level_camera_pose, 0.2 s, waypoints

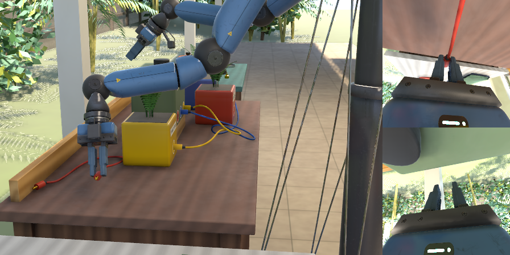R -218 255 1963, -65 75 12, -15 2 -99, 30. L -240 464 1293, 5 87 -48, 100 -8 -2, 16. Base. Camera 1361, 0 26 97, 100 1 0
R445564741435575512485502401030 L440616573505587452600492498016 B500500500

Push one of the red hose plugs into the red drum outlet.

R443569721434575509487500401030 L448601561506586450593477471000
